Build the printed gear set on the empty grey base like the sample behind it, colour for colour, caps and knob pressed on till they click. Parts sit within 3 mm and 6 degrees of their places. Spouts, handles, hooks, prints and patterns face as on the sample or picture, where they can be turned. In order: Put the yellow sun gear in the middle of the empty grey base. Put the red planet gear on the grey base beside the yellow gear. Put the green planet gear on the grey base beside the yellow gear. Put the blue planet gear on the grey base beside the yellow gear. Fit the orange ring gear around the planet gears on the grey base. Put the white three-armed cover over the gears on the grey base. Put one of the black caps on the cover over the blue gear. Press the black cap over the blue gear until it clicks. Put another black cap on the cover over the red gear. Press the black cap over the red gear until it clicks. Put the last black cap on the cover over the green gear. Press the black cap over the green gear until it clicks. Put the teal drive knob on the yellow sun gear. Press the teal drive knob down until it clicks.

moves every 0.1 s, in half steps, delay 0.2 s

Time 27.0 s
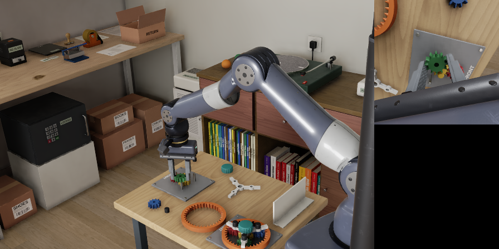C526 R485708585499600500402499520039e541604540

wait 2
R502500499500506500500
R502504499500516500500
R502506499500520500500
R502506499500514500500
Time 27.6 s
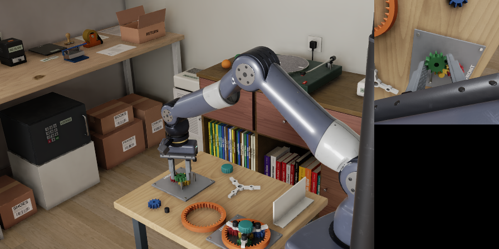C526 R485708585499600500402499522039e541604540

R504508499
R504510499
R502510499
R502510499
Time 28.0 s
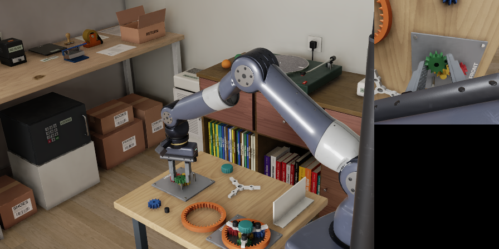C526 R485710585499600500405499532039e541605540

R502508499
R502508499
R502508499
R502510499
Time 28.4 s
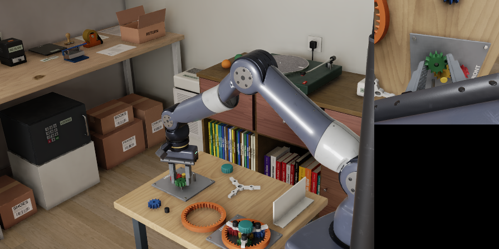C526 R485713585499600500405499532039e540607541

R502510499
R502510499
R502508499
R502508499
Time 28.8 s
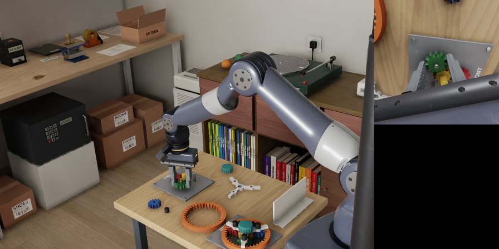C526 R485715585499600500405499532039e539608541

R502504499
hold
hold
R502498499500500500510
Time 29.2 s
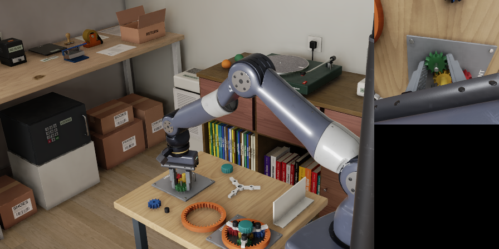C526 R485717585499600500405499532039e539609542

R502498499500500500509
hold
hold
R504488499
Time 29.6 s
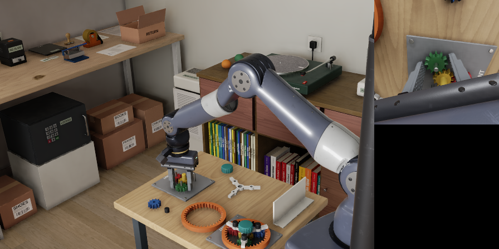C526 R485717585499600500405499531048e539609542

R504466499
R499448496500504500500
R490440491500510500500
R480450480500520500511
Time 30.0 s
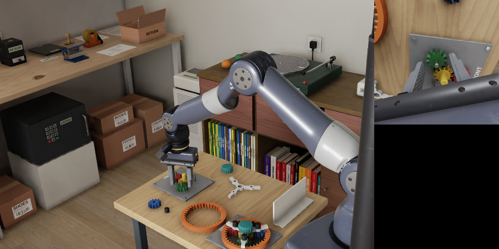C526 R485713585499600500405499532048e540607541

R469476467500530500500
R460494461500536500500
R458498460500538500500
R458498462500538500500
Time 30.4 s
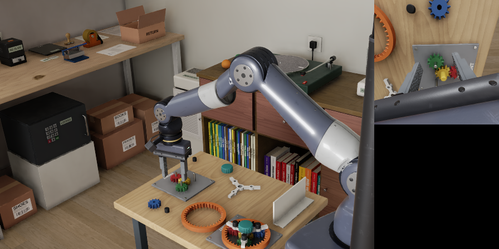C526 R479705580499600500412499548059e540604537

R460500461500536500500
R461508463500536500500
R463518464501534502500
R473526474501524502500
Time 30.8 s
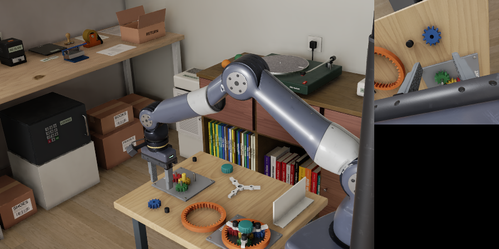C526 R470705572500600500429500571059e534607533

R486526486498514501500
R498520494498506501500
R502508499
R502500499
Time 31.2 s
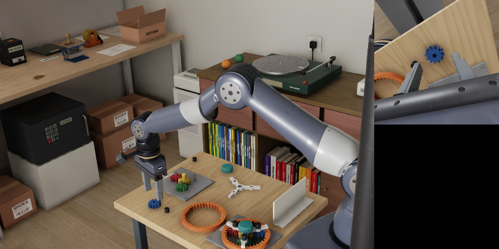C526 R464711567500600500442500581059e530611531

hold
hold
R502510495
R502520493
R502524495
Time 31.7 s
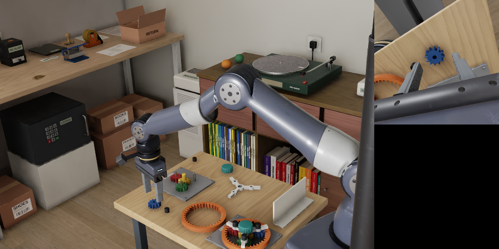C526 R464712567499600500442500581059e530612531

R503522497
R504520499
R502514499
hold
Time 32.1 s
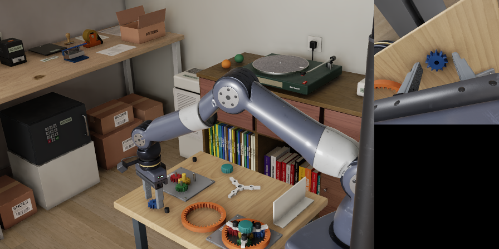C526 R464717566499600500442500581059e528614531

R502500499
R502498499500500500460
R502498499500500500460
R502498499501500502460
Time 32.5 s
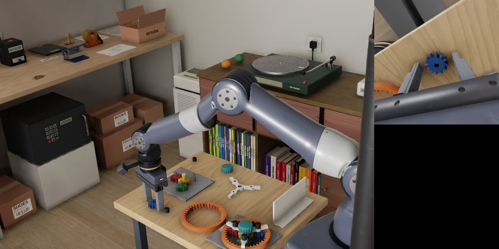C526 R464719566499600500442500581059e528616531

R502498499501500502460
R504498500500500500490
R503498501500500500490
R502498499500500500490
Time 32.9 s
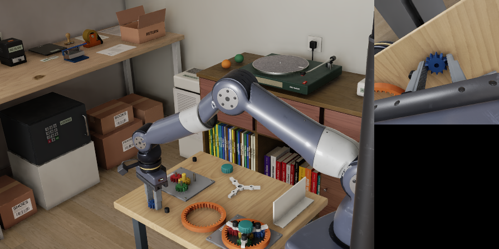C526 R464719566499600500442499581039e528615531

hold
hold
hold
hold
hold
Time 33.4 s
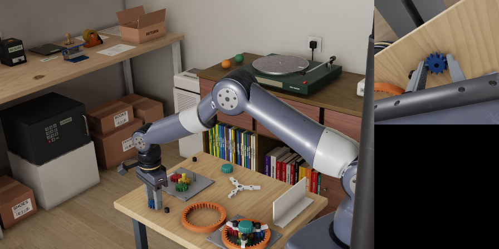C526 R464719566499600500442500581039e528616531

R503478501
R504458500
R512440509500504500500
R522436520500508500500
R542452540500516500500
R561472556500522500500
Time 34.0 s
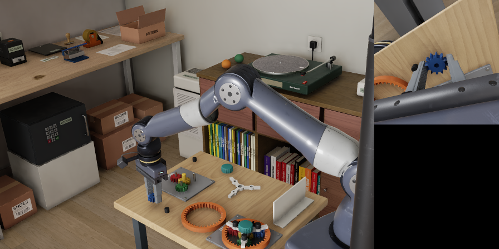C526 R465711567499600500443500582039e530611531

R569488566500526500500
R573494571500528500500
R573498571502528499500
R570498568502528499500
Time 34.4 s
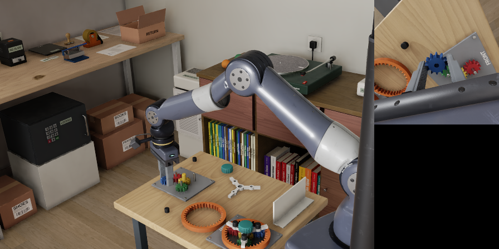C526 R476704578499600500456500590039e538604536

R562502558500524500500
R551508545500518500500
R532514529500512500500
R515518512500506500500
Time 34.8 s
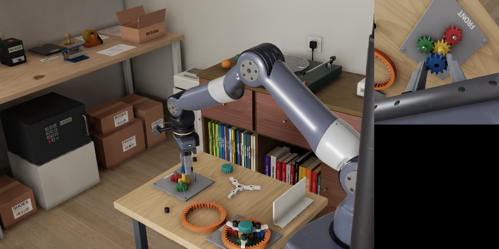C526 R491705593499600500475500597039e545603543

R506512504
hold
hold
hold
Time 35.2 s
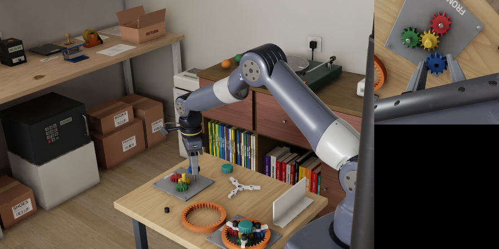C526 R495708597499600500481500598039e546604546

R501500497500496500500
R501504497500490500500
R502508499500488500500
R502508499
R504508499500498500500
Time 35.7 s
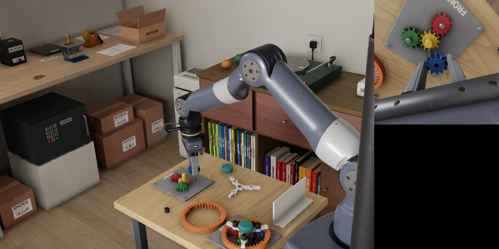C526 R495709597499600500477500597039e546605546

R504510499
R502512499
R500510500
R502508499
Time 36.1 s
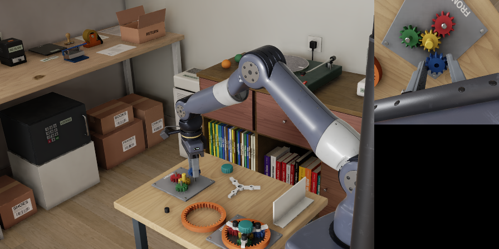C526 R495711597500600500474500597039e546606547

R502508499
R502508499
R502508499
R502510499
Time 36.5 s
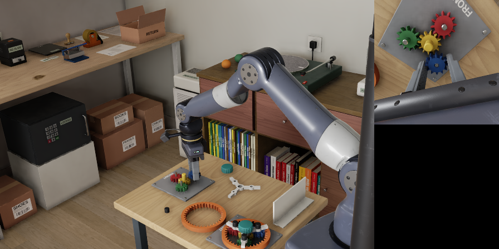C526 R495713597500600500474500597039e545607547

R502510499
R502508499
R502506499
R502504499
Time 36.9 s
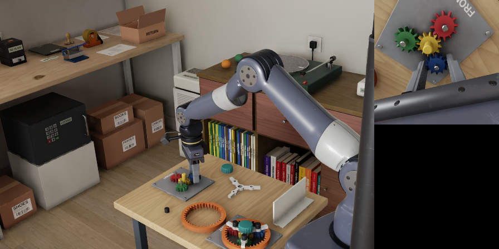C526 R495716597500600500474500597039e545609548

R502502499
hold
hold
R502498499500500500510
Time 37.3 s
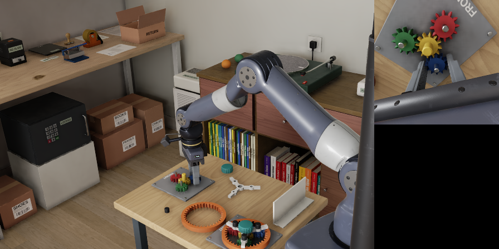C526 R495717597500600500474500597039e544609548

R502498499500500500509
hold
hold
R502488499
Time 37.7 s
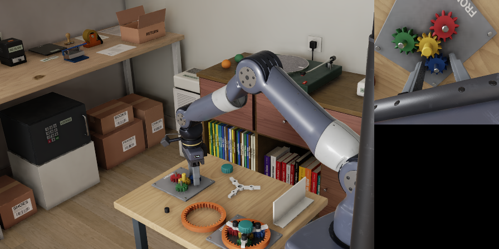C526 R495717597500600500474500597048e544610548

R502468499
R502448493501496502500
R499438481501490502500
R497450463500482500500
R495476444500472500500
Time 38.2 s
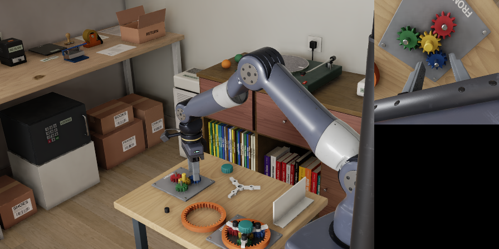C526 R495711596499600500473500596048e546606546

R493494430500466500488
R494498426500464500500
R491498424500462500500
R492498426500462500500
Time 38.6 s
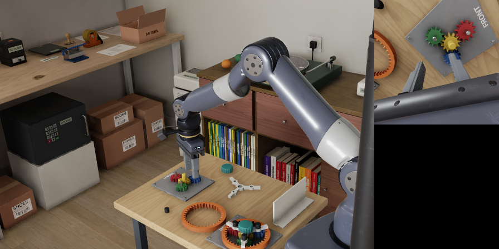C526 R494705585499600500455499589043e547598539

R494500426500464500500
R494498426500464500500
R493506430500464500500
R494518438498468501500
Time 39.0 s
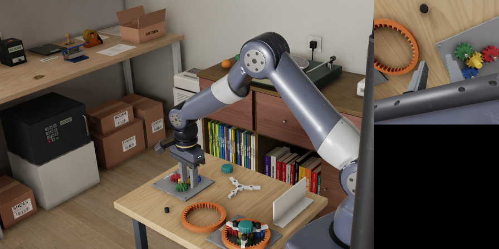C526 R492705569499600501432499573036e546593531

R496528455498478501500
R498528477500490500500
R502520493500496500500
hold
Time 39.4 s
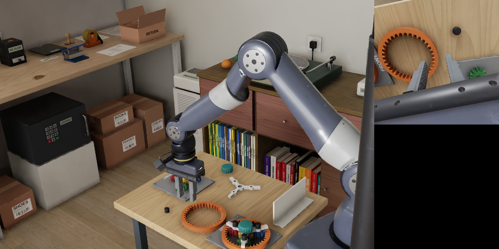C526 R490709556499600500417499556036e543592525

hold
R503498501
hold
hold
R501510497
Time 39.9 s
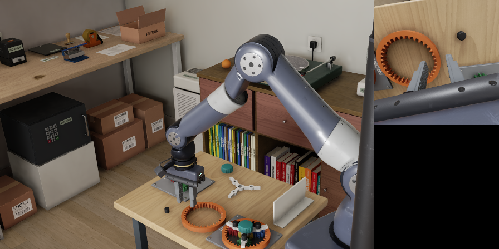C526 R490712555499600500416499554036e542593525

R500520496
R500524496
R501522497
R502518499
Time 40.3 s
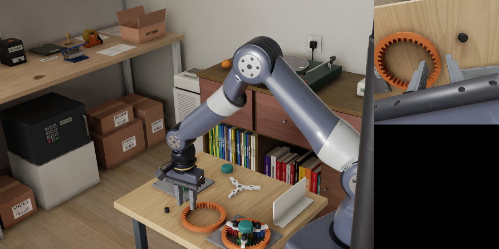C526 R490715555499600500416499554036e541594526

R502514499
hold
R502500499
R502498499500500500464
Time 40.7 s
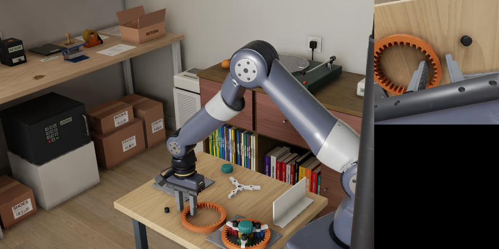C526 R489719555499600500416499554036e539597527

hold
hold
hold
hold
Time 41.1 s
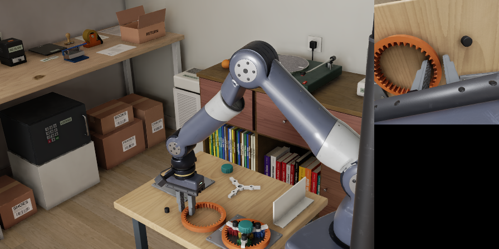C526 R489719554499600500416499554022e539597527

hold
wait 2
R503480501
R503460501
R499442509500496500500
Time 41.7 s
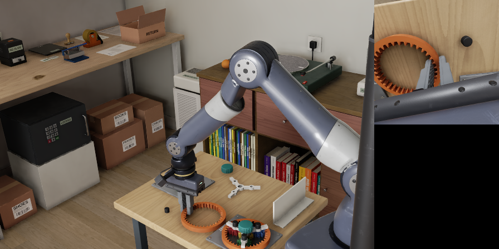C526 R489719554499600500416499554013e539597527

R492438520500488500500
R485452535500478500500
R479470548500470500500
R478488555500466500500
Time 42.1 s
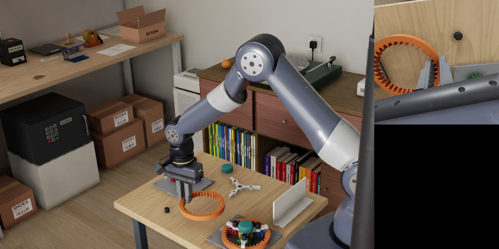C526 R489708557499600500414499551013e543592525

R478496555500464500500
R478500555500466500500
R477498553500466500500
R477498553500466500500
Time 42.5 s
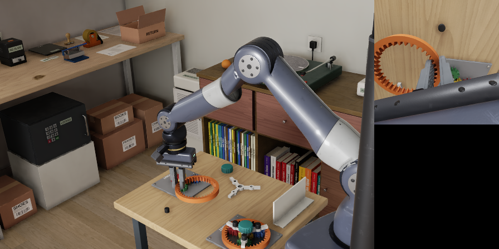C526 R483704568500600500404500528013e541596530

R477500553501466502500
R477502553501466502500
R479506553500468500500
R481520547500472500500
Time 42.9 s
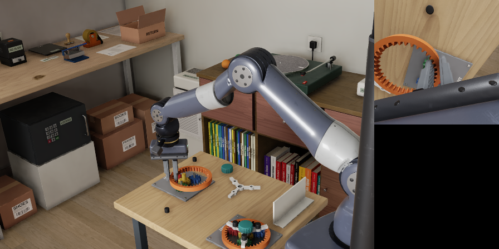C526 R478704580500600500400500502013e538605536

R483532536501476502500
R491532522501486502500
R499522509
R503510501500498500500
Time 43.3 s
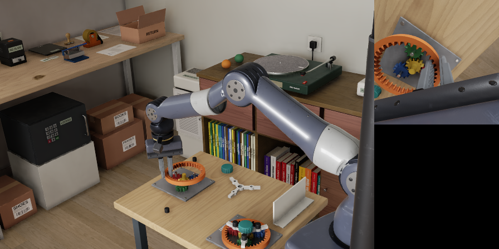C526 R473709590500600500402500480013e535616543

R502502499
hold
hold
hold
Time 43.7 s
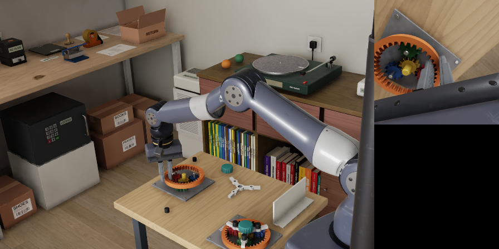C526 R473712591500600500402500478013e534619544

R501502497
R501506497
R501510497
R502510499
R502510499
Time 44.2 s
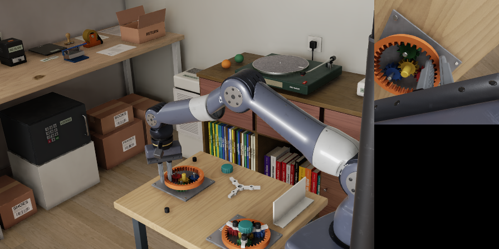C526 R473714591500600500402500478013e534620544

R504508499
R504508499
R502508499
hold
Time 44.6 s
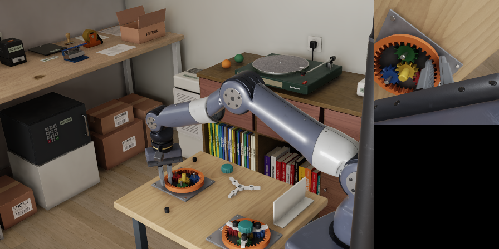C526 R473716591500600500402500478013e533621544

hold
R502498499501500502500
hold
hold
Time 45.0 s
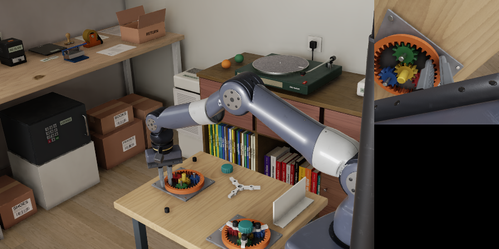C526 R472717591500600500402500478013e533622544

R503498501500500500510
R503498501500500500509
hold
hold
